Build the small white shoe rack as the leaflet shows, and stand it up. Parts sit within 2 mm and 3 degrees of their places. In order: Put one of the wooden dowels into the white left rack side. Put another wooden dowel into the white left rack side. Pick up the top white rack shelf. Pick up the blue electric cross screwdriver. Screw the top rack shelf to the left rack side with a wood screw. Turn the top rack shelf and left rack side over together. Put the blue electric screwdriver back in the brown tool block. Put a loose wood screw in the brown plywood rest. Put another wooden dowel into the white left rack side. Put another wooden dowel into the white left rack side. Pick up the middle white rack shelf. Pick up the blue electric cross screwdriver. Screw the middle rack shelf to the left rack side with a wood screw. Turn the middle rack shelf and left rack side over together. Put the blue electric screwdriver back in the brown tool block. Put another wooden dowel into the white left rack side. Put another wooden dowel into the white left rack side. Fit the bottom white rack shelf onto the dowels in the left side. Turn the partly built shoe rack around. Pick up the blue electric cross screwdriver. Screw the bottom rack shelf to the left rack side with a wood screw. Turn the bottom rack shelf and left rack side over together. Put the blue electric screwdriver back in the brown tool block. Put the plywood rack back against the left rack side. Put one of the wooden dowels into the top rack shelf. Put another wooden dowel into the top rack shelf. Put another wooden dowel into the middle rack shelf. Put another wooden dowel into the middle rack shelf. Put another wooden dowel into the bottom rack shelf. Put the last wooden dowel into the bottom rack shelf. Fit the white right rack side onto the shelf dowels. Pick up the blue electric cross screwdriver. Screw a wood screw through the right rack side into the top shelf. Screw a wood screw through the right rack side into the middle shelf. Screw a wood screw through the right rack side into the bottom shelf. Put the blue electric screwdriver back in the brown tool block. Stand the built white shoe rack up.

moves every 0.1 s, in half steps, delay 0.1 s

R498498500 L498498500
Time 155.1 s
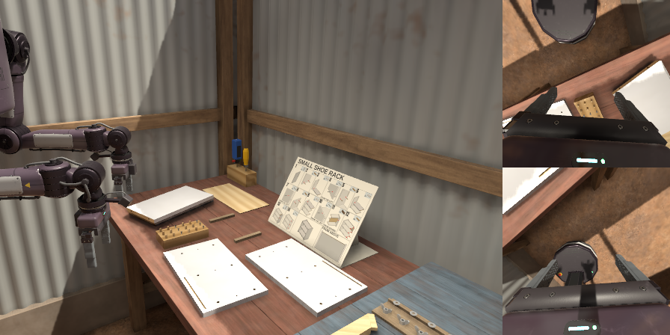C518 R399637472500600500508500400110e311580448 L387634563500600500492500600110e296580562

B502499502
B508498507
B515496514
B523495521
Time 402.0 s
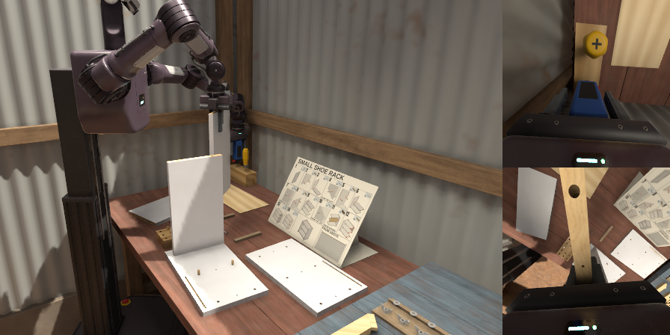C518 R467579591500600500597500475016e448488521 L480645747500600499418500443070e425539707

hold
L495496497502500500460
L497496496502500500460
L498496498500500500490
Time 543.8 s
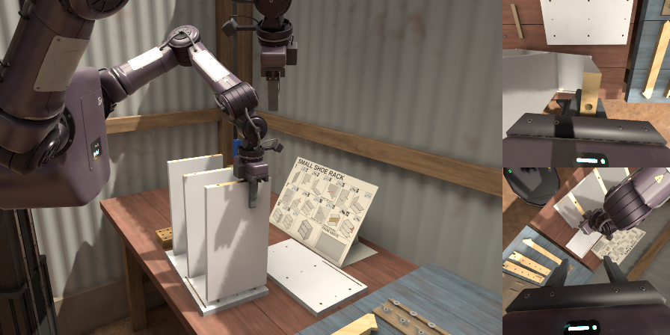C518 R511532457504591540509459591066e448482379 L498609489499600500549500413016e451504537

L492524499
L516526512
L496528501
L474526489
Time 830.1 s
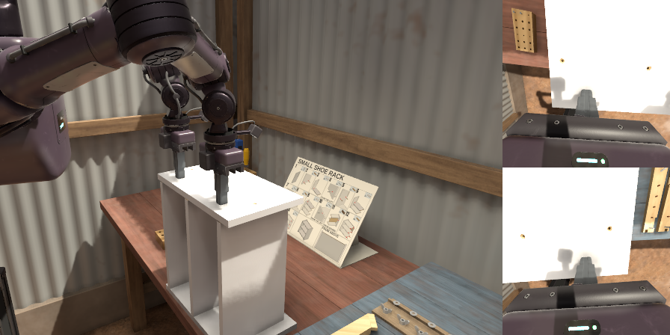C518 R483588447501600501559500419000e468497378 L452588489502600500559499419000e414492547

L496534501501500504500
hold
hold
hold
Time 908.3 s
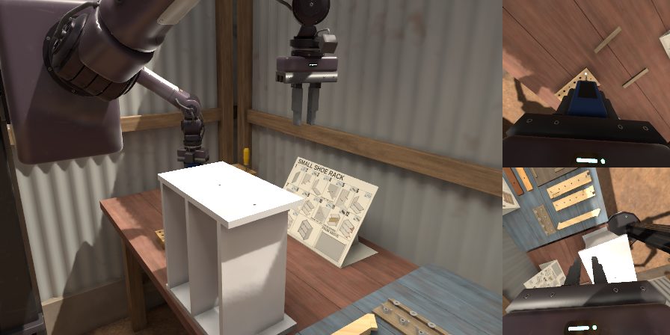C518 R526542440500600501406500466020e499467369 L445629591501600502597500477042e390515562

hold
L499496496
hold
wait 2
L502494498
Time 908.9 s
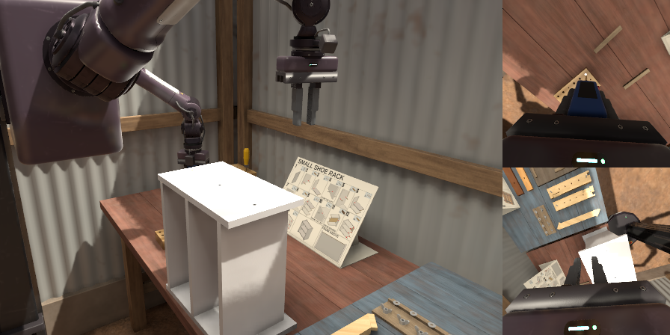C518 R526542440500600501406500466020e499467369 L445631591501600502597500477042e391516562

hold
L501494496
hold
hold
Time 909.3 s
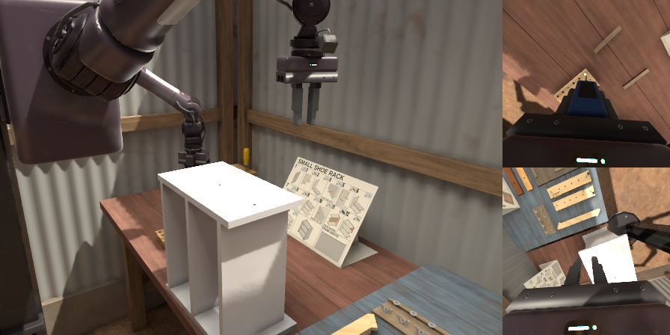C518 R526542440500600500406500466020e499467369 L445631591501600502597500477042e391516562

hold
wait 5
L496508501
L494520503
L494520501
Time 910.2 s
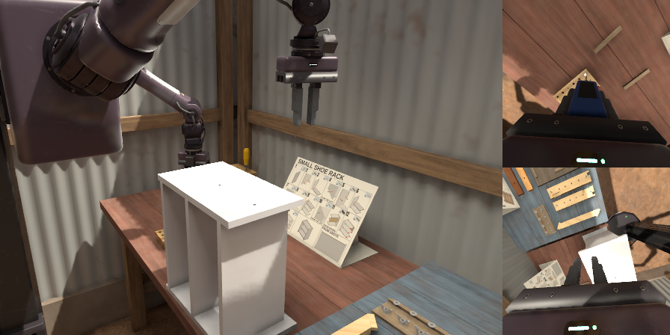C518 R526542440500600501406500466020e499467369 L445633591501600502597500477042e391516562

L496512501
L498510498
L499510496500500500500
hold
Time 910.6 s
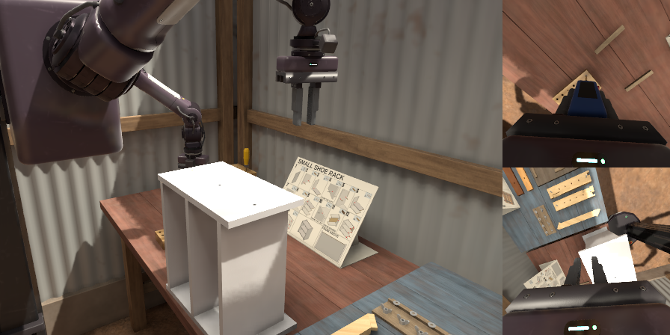C518 R525542439500600501406500466020e499467369 L445636592501600502597500478042e393519561

L497510496
hold
hold
hold
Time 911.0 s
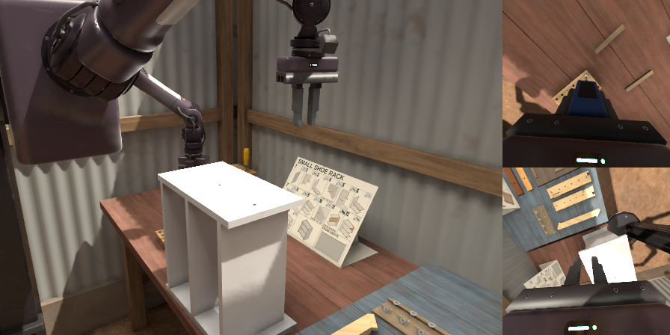C518 R526542439500600501406500466020e499467370 L445636592500600502597500478042e394519561

hold
hold
L495486497
L496466499
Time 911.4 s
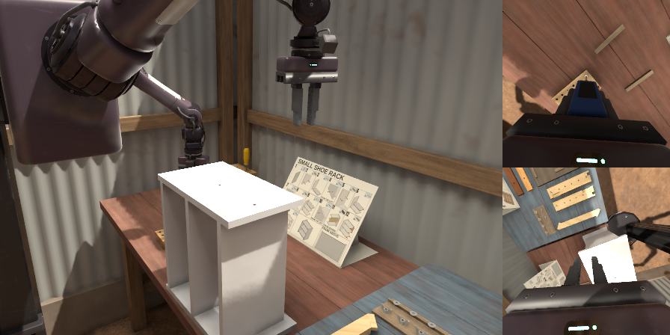C518 R526542439500600501406500466020e499467369 L445636592500600502597500477042e394519561

L500450500500500500500
L497450496
L497456496
L497468496
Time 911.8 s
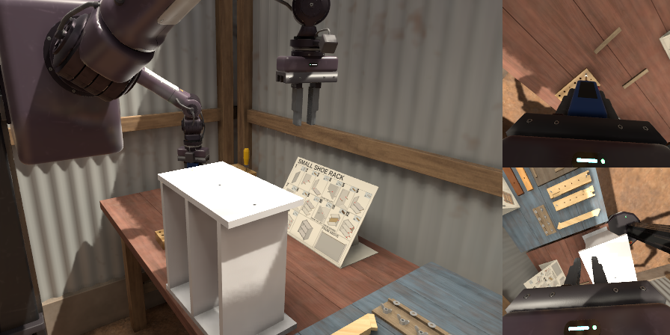C518 R526542440500600500406500466020e499467369 L445627592500600502597500477042e390515562

L499482496
hold
hold
hold
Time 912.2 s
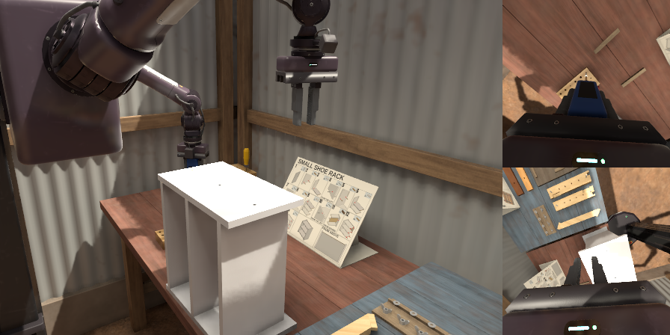C518 R526542440500600500406500466020e499467369 L445625592500600502597500477042e389513562

L499456492500504500500
L500414484500510500500e480454505
L503390465500514500500e476446501
L505386447500518500500e472452500
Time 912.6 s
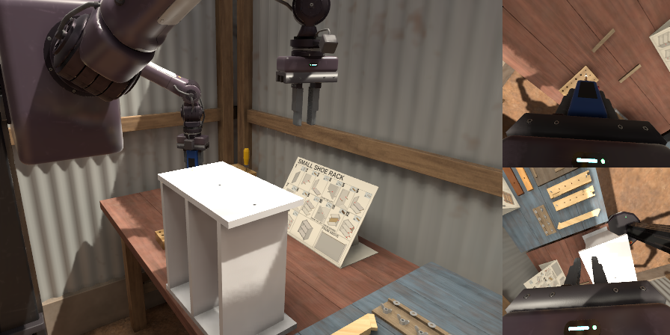C518 R526542440500600500406500466020e499467369 L445610589500600502596500471042e383505563

L507384434500520500500e475458497
L509388430500520500500e481456495
L510390428498518500500
L510388428498518500500e499456492
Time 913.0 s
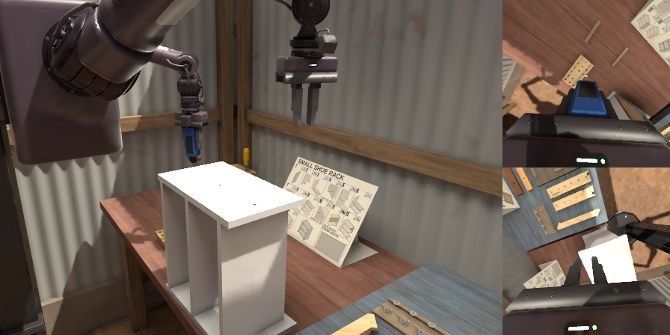C518 R526542440500600500406500466020e499467369 L447586575501600502591499458042e376496562

L508388428500520502500e504442487
L510388426500520500500e511422478
L510388426500520500500e512414470
L508388426500520500500e513406460
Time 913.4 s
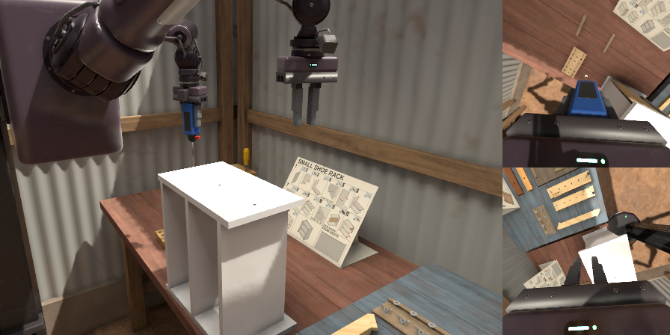C518 R526542440500600500406500466020e499467369 L450562559502600502583500445042e375481558

L508390424498518502500e514408454
L509394422498518502500e514416452
L512408412500520500500e516432455
L514424399500520500500e519436451
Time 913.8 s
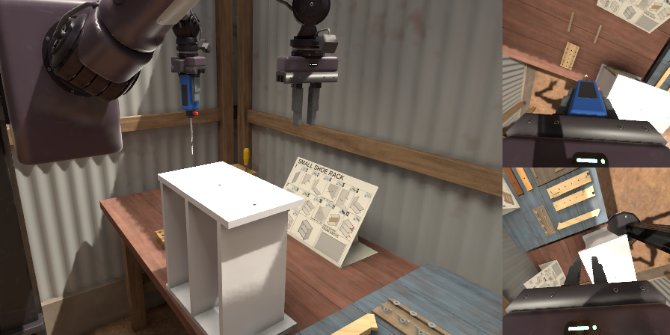C518 R526542439500600501406500466020e499467369 L452541542501600502574500433042e377463548

L515446387500520500500e526446454
L516468381500518500500e534464465
L515488387498516500500e541478476
L513500403498514500500e542486482
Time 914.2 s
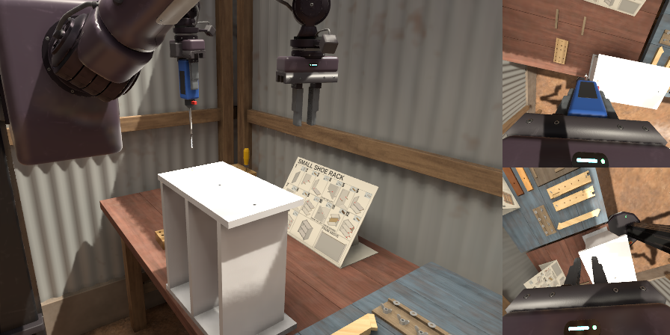C518 R526542439500600501406500466020e499467369 L455533521502600502566501425042e380456541

L508510426498512500500e537492487
L505516447498510500500
L502520471
L499522490
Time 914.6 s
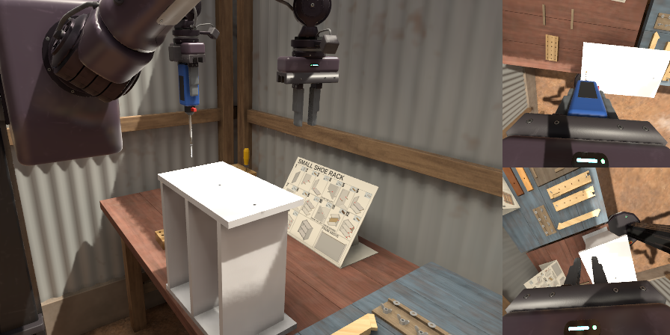C518 R526542439500600501406500466020e499467370 L458537506501600502559501419042e389454538

L496514499
hold
hold
hold
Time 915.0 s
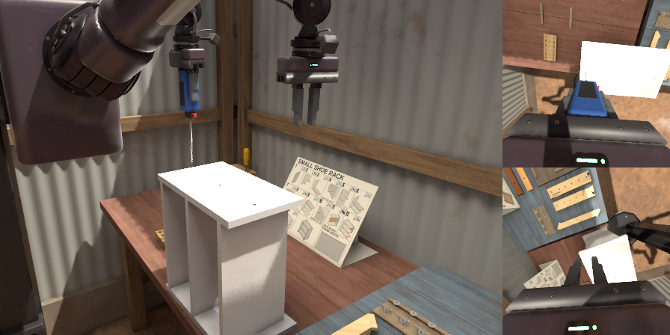C518 R526542439500600501406500466020e499467369 L458539506501600501559500419042e389455539

hold
hold
L496498501
L496498503
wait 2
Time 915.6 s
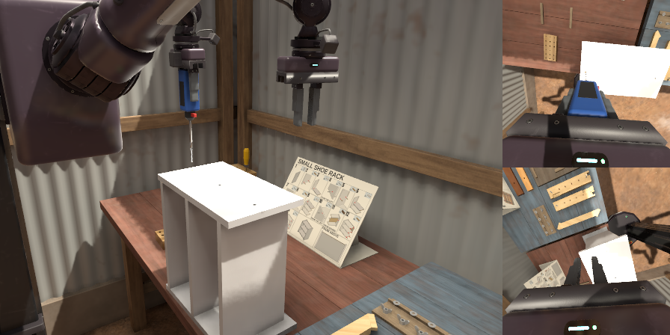C518 R526542439500600501406500466020e499467369 L458539507501600501559500419042e389455539

hold
hold
hold
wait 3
L496500501
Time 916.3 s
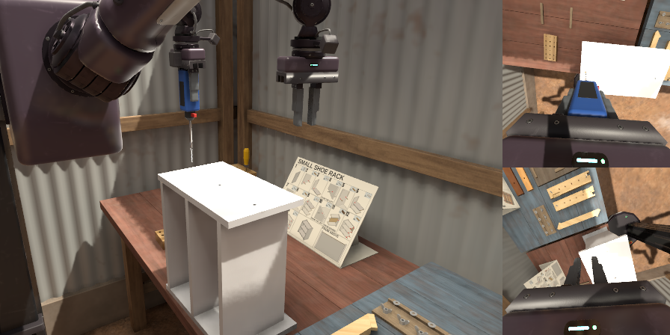C518 R526542439500600501406500466020e499467369 L458539507501600501559500419042e389455539

L494504501
L494506501500500498500
L496508501
L496508503
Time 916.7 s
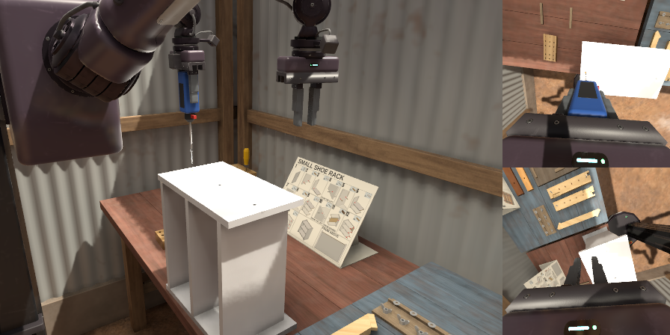C518 R526542439500600501406500466020e499467369 L457541507502600501559500419042e389456540

L496510501
L496510499
L496508501
L496506501
